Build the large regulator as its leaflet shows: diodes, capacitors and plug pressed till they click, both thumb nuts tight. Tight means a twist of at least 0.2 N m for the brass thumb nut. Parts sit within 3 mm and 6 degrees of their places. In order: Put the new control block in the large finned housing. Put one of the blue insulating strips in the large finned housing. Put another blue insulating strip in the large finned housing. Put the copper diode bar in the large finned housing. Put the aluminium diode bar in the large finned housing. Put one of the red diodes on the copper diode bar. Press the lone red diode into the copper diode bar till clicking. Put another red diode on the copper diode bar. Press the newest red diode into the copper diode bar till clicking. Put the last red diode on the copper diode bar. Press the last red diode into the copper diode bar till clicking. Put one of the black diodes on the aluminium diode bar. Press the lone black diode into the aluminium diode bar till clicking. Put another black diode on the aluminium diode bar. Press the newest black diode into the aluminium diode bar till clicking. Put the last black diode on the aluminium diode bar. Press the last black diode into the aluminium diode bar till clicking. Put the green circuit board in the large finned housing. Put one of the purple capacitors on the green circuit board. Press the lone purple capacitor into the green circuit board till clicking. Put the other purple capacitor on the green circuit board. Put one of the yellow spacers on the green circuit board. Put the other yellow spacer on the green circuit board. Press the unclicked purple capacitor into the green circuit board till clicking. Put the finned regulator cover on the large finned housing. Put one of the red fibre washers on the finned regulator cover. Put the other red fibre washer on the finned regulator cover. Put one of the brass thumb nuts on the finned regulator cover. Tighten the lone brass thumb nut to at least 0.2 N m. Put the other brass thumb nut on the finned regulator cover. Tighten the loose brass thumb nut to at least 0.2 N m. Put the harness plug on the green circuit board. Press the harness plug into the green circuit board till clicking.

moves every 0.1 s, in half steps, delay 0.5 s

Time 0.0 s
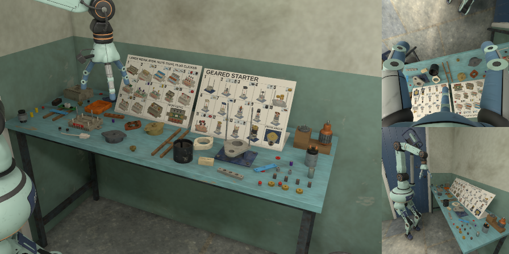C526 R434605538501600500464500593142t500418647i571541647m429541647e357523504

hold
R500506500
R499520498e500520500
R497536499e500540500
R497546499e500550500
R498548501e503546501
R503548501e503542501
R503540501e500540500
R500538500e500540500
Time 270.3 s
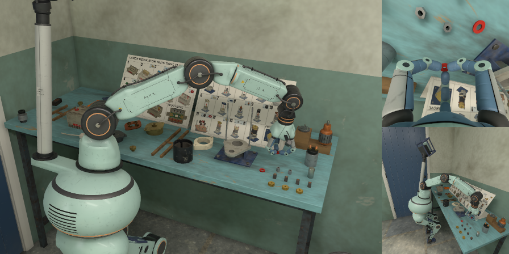C526 R587681569495599515413488547014t500483632i512506633m487507633e508599559

hold
R500500500
B498503500
B493509500
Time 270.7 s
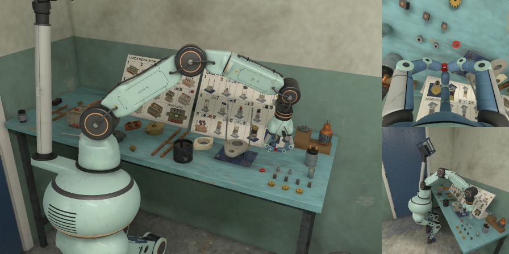C526 R581672557495599515413488547014t500483632i512506633m487507633e502587554

B488515500
B484520500
B480525500
B477529500
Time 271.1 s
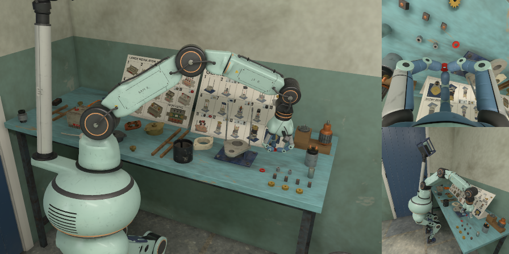C526 R581672557494599515413488547014t500483632i512506633m487507633e502587554

B475532499
B473534499
B472535500
B472535500
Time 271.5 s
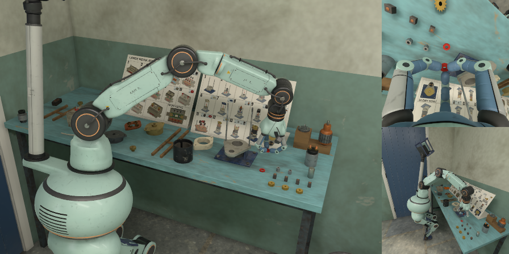C526 R573672555494599515413488547014t500483632i512506633m487507633e495587552

B473534500
B475532499
B477529499
B480526500
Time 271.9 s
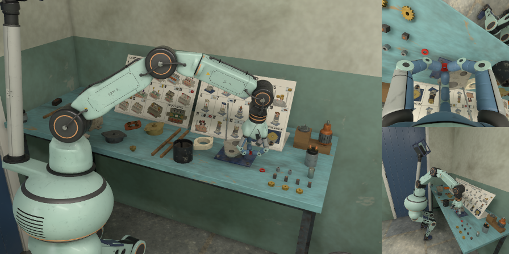C526 R555672551494599515413488548014t500483632i512506633m487507633e478587548

B484520500
B488515500
B492510500
hold
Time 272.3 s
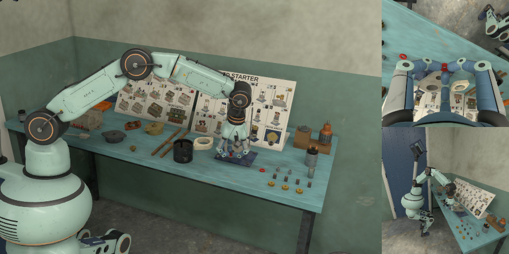C526 R539672547494599515413488548014t500483632i512506633m487507633e460587544

hold
hold
hold
hold
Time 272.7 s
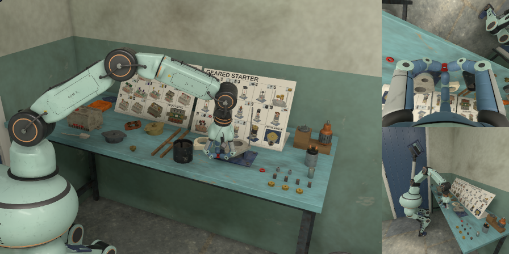C526 R527672544494599515413488548014t500483632i512506633m487507633e448587541

R500490500
R500482500
R497478502
R488480510t500503498i497498498m505497496
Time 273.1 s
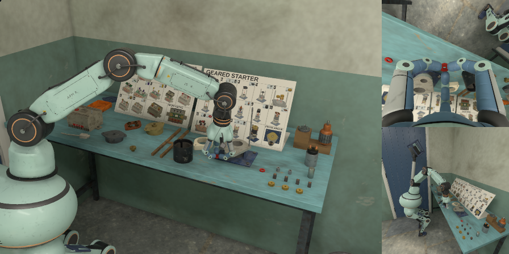C526 R526672544494599515413488548014t500483632i512506633m487507633e447587541

R462486529
R436492548497500499500
R417494563
R406496572497500499500
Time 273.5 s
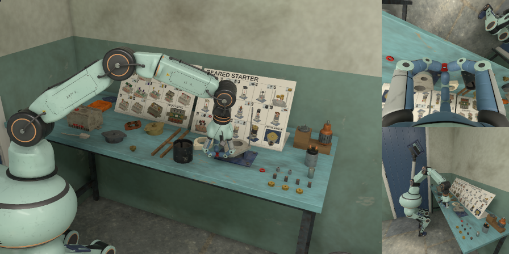C526 R526669544494599515413488548014t500483632i512506633m487507633e446586541

R404498573496500500500
R404498573
R404498573497500499500
R404498573497500499500
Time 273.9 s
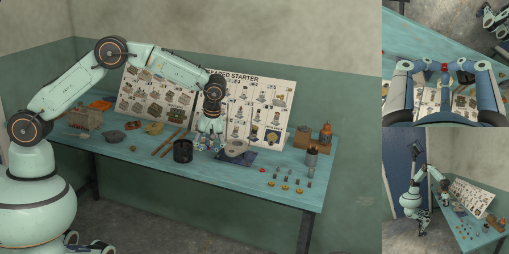C526 R516667551495599514413489548014t500483632i512506633m487507632e440578545

R404498573
R404498573498498501500
R404498573496498500500
R404498573496500500500
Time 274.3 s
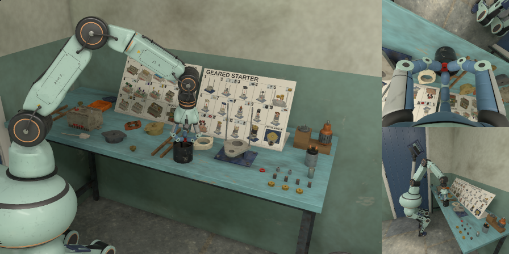C526 R495667567496599512413491548014t500483632i512506633m487507632e423565553

R406498572
R404498573498500501500
R403498574497500499500
R404498576497500499500
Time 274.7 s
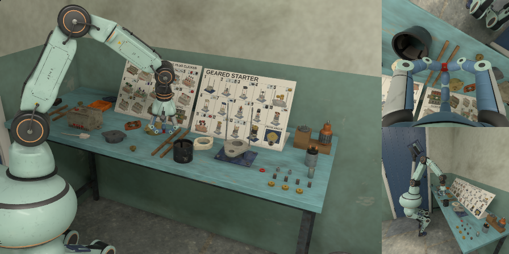C526 R473666583497600509413493548014t500483632i512506633m487507632e408557558

R404498573498500501500
R405498575498500501500
R405498575498500501500
R404498576498500501500
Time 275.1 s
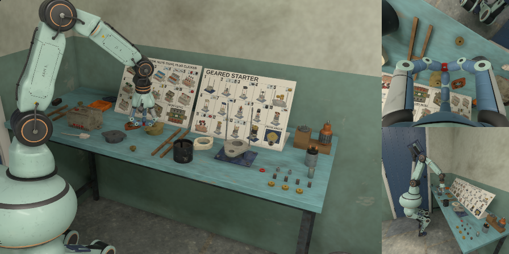C526 R452666598498600506413495548014t500483632i512506633m488507632e395553560

R404500573498500501500
R405500575498500501500m504497498
R404498576498500501500
R404500576498500501500
